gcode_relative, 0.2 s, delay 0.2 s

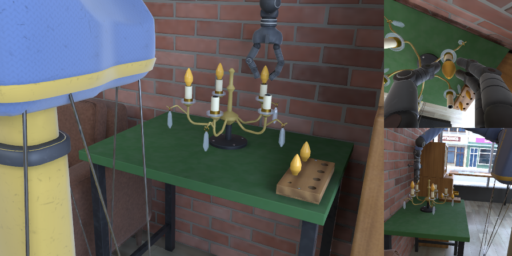R 850 -171 259, 0 0 -100, 35 -94 0, 35, tips 0 -29 176, 15 28 178, -15 28 178. Base. Camera -544 -728 520, 80 51 -32, 54 -84 2

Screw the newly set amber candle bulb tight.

G91 G1 X0.0 Y0.1 Z-0.4 A0.0 B0.1 C-1.5 S27.0
M100 (thumb) 0.0 4.1 0.0
M100 (index) 0.0 -4.1 0.1
M100 (middle) 0.0 -4.1 0.1
